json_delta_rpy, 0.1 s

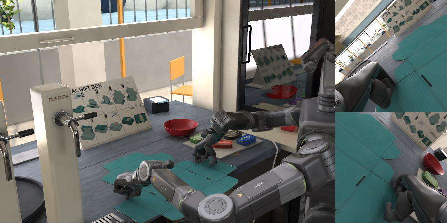R 431 -185 1, -14 7 -99, 89 -43 -15, 25, tips 16 19 107, 16 74 108, 6 44 75, -10 40 66, -21 39 59. L 629 171 12, 25 -12 -96, -87 41 -27, 0, tips 21 -44 80, 17 -48 125, 6 -43 75, -10 -40 66, -22 -39 60. Base. Camera 84 1285 729, 31 -90 -31, -95 -32 -2

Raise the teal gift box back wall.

{"right": {"position": {"x": -4.3, "y": 0.8, "z": 0.1}, "rotation": {"roll": 0.0, "pitch": 0.0, "yaw": -0.3}}, "left": {"position": {"x": -0.9, "y": -1.2, "z": 0.0}, "rotation": {"roll": 0.0, "pitch": 0.0, "yaw": -0.4}}}
